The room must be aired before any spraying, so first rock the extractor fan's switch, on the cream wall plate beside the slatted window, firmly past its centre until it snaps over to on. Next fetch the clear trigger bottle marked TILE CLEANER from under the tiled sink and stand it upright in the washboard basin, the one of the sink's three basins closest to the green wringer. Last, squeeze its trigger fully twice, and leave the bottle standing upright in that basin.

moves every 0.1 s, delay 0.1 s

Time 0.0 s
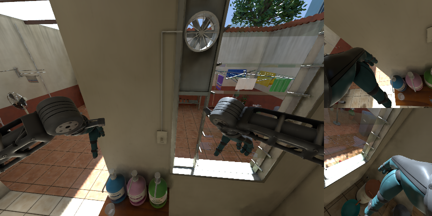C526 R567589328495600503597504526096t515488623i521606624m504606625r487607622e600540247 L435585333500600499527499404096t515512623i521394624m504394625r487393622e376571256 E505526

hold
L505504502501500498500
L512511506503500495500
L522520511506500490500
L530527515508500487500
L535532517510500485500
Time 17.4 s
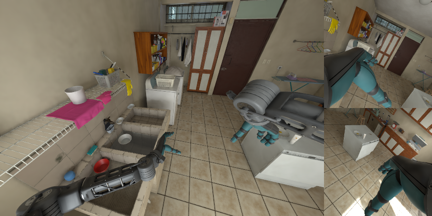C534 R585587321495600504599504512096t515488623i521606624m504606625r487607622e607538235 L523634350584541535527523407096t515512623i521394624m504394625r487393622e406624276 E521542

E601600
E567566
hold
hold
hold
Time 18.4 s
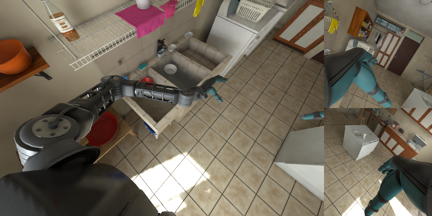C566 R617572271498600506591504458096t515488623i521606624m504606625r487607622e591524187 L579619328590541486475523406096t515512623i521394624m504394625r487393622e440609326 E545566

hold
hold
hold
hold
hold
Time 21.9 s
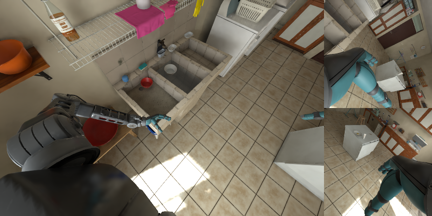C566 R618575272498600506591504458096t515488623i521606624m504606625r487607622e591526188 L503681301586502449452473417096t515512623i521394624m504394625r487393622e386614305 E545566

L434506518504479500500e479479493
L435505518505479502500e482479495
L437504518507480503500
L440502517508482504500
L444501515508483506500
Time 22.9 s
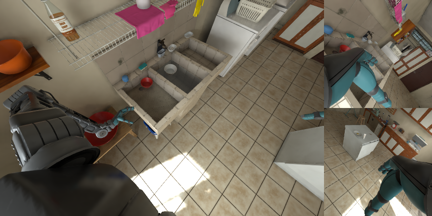C566 R617572271498600506591504458096t515488623i521606624m504606625r487607622e591524187 L441682318597519512513495401096t515512623i521394624m504394625r487393622e370592298 E545566

L482498503504495504500
L490499502
L496499502
hold
L500500500
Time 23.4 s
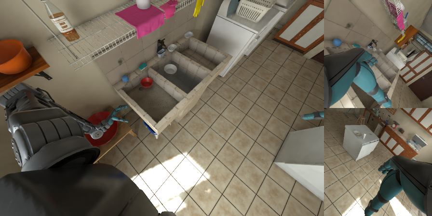C566 R617572271498600506591504458096t515488623i521606624m504606625r487607622e591524187 L435682319596523519519500402096t515512623i521394624m504394625r487393622e369590299 E545566

hold
hold
hold
hold
hold
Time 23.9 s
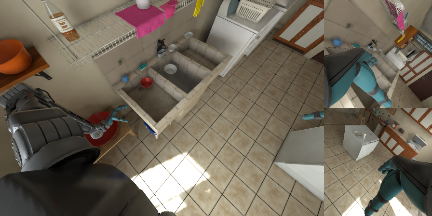C566 R617572271498600506591504458096t515488623i521606624m504606625r487607622e591524187 L435682319596522519519500402096t515512623i521394624m504394625r487393622e369590299 E545566

Lr500502501
Li501500500m501500500r500525500
Li502500500m502500500r501555484
Li502500500r502558458
Lr502536446
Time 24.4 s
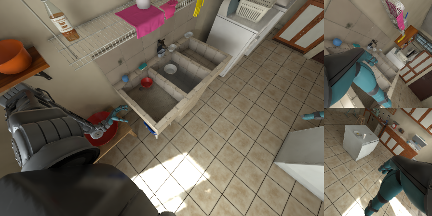C566 R617572271498600506591504458096t515488623i521606624m504606625r487607622e591524187 L435682319596522519519500402096t515512623i523394624m505394625r488437614e369590299 E545566

Lr501510465
Lr501501486
Lr501501496
hold
hold
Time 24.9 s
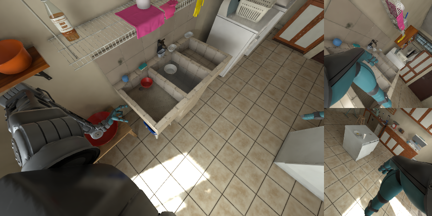C566 R617572271498600506591504458096t515488623i521606624m504606625r487607622e591524187 L435682319596522519519500402096t515512623i523394624m506394625r490460567e369590299 E545566

hold
R500501500 L500501500
R500504500e500504500 L500504500e501504501
R500507500e500508500 L500507500e501508501
R500511500e500511500 L500511500e500511501
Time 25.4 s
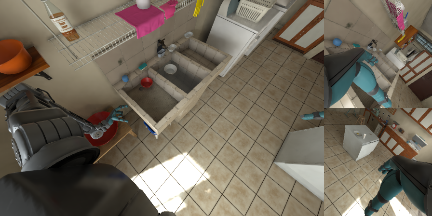C566 R617573271498600506591504458096t515488623i521606624m504606625r487607622e591524187 L435682319596522519519500402096t515512623i523394624m506394625r490460566e369591299 E545566

R500513500e500514500 L500514500e500514500
R500518500e500518500 L500517500e500518500
R500521500e500521500 L500520500e500521500
R500524500e500522500 L500524499e500524499
R500526500e501523500 L500527500e500527497
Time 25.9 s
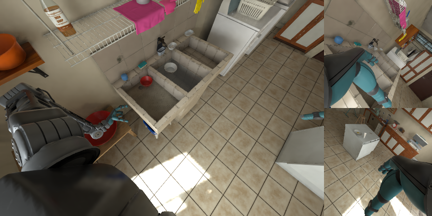C566 R619577269498600506591504458096t515488623i521606624m504606625r487607622e593529185 L437686319596522518519500402096t515512623i523394624m506394625r490460566e372596298 E545566

R500527500e501523500 L500527500e500527496
R500524500e501522500 L500523500e500523498
R500519500e500520500 L500519500e500520501
R500518500e500520500 L500519500e500519501
R500520500e500521500 L500521500e500521500
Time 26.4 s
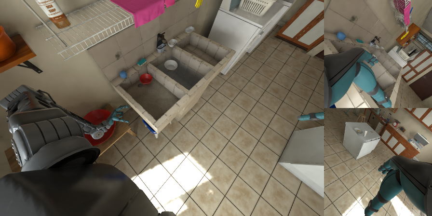C566 R612574271498600506591504458096t515488623i521606624m504606625r487607622e586525187 L430684320596522518519500402096t515512623i523394624m506394625r490460566e364592299 E545566

R500522500e500522500 L500522500e500522499
R500521500e500522500 L500521500e500521501
R500522500e500522500 L500522500e500522500
R500521500e500521500 L500521500e500522501
R500521500e500521500 L500521500e500521501
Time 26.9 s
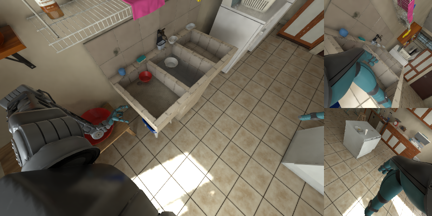C566 R620579272498600506590504458096t515488623i521606624m504606625r487607622e594531188 L439688322596522518519500402096t515512623i523394624m506394625r490460566e373598301 E545566

R500522500e500521500 L500522500e500522500
R500522500e500522500 L500522500e500522499
R500522500e500522500 L500522500e500522500
R500521500e500522500 L500521500e500521501
R500521500e500522500 L500521500e500521501
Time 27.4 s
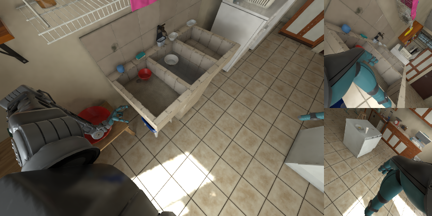C566 R618577270498600506590504457096t515488623i521606624m504606625r487607622e591529187 L436686321596522518518500402096t515512623i523394624m506394625r490460566e371596300 E545566

R500521500e500522500 L500521500e500521500
R500521500e500521500 L500521500e500521500
R500522500e500521500 L500521500e500522500
R500521500e500521500 L500522500e500522500
R500521500e500521500 L500522500e500522500
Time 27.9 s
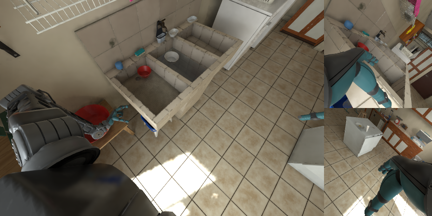C566 R612578268498600506590504457096t515488623i521606624m504606625r487607622e586529184 L430687318596522518519500402096t515512623i523394624m506394625r490460566e365597297 E545566

R500521500e500521500 L500521500e500521500
R500521500e500521500 L500520500e500521500
R500521500e500521500 L500520500e500521500
R500520500e500521500 L500521500e500521501
R500522500e500522500 L500522500e500522500
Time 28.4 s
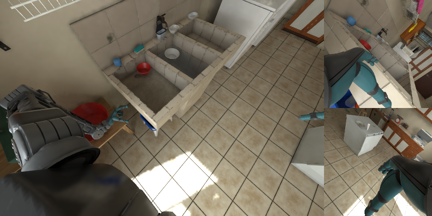C566 R616575268498600506590504457096t515488623i521606624m504606625r487607622e589527184 L434684318596522518518500402096t515512623i523394624m506394625r490460566e369594297 E545566

R500523500e500522500 L500523500e500523499
R500522500e500522500 L500522500e500522500
R500521500e500522500 L500521500e500522501
R500521500e500522500 L500521500e500521501
R500522500e500522500 L499521500e500522500
